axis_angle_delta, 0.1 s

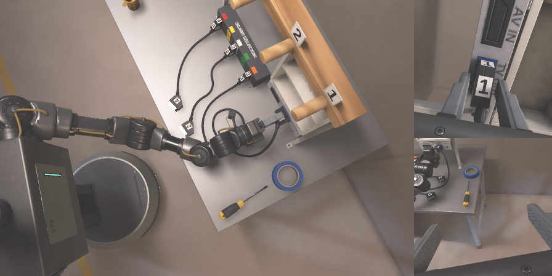R 291 -411 1211, 81 29 -51, 41 -90 12, 110. L 845 89 967, 98 20 0, 0 0 100, 33. Base. Camera 547 -63 1963, 5 15 -99, 97 -26 1

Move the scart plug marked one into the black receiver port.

right position: 0.0 0.0 0.0
left position: 0.7 -0.1 0.0; rotation: 0.09 0.67 -0.74 0.2
base: 0.0 0.0 0.0
